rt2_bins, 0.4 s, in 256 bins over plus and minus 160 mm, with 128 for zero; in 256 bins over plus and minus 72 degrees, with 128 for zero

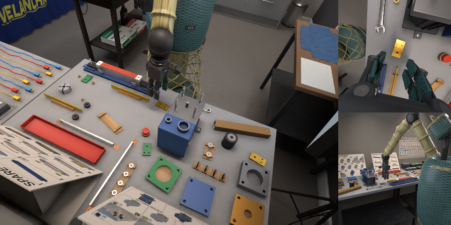R 637 -255 84, 0 -1 -100, 76 -65 0, 54. Base. Camera 1212 -364 668, -60 18 -78, 19 98 8

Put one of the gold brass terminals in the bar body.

0 143 142 107 127 128 127 131 128 128 128
